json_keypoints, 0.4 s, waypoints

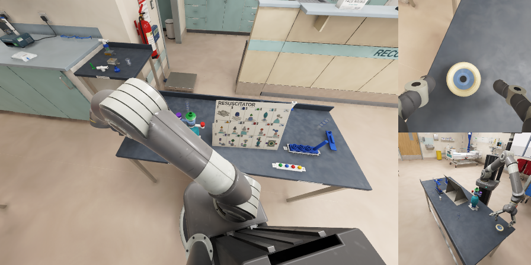R 587 449 110, 47 -3 -88, -2 -100 3, 87, tips 0 -56 176, 30 122 159, 0 54 178, -30 123 158. Base. Camera 10 142 781, 55 -12 -82, -21 -98 0
{"arm": {"points": [530.8, 452.7, 215.5, 588.3, 502.2, 108.1, 586.2, 394.9, 111.2], "thumb": [0.0, -56.5, 176.0], "index": [30.3, 122.1, 159.3], "middle": [0.0, 54.2, 178.0], "ring": [-30.3, 123.3, 158.3]}, "base": [0.0, 0.0, 0.000]}

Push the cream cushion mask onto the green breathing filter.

{"arm": {"points": [534.8, 450.1, 193.6, 592.5, 500.4, 86.5, 590.4, 392.2, 89.3], "thumb": [0.0, -57.2, 175.9], "index": [30.3, 125.2, 156.3], "middle": [0.0, 54.5, 178.0], "ring": [-30.3, 125.0, 156.6]}, "base": [-0.1, 0.0, 0.000]}
